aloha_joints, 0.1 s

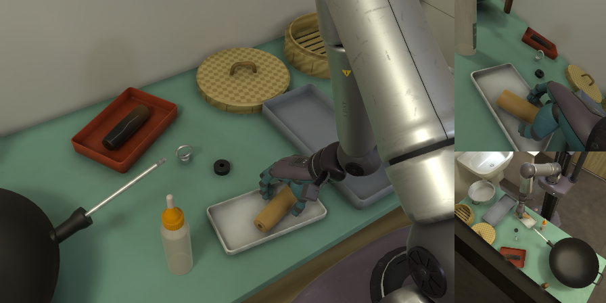R joints 12 60 -17 125 127 51 -162, 401 -69 886, -3 9 -100, 95 31 0, 56, tips 15 11 124, 24 81 125, 6 82 125, -10 40 66, -21 39 60. Torso joints 839. Base. Camera 13 307 1620, 57 -36 -74, -52 -85 1
[0.204, 1.049, -0.301, 2.186, 2.224, 0.899, -2.826, 0.58, 0.015, 0.011, 0.124, 0.024, 0.081, 0.125, 0.006, 0.082, 0.125, -0.010, 0.040, 0.066, -0.021, 0.039, 0.060, 0.839, 0.000, 0.000, 0.000]

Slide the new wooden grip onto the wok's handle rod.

[0.190, 1.069, -0.314, 2.181, 2.237, 0.917, -2.827, 0.59, 0.015, 0.011, 0.124, 0.024, 0.082, 0.125, 0.006, 0.082, 0.125, -0.010, 0.040, 0.065, -0.022, 0.039, 0.060, 0.840, 0.000, 0.000, 0.000]
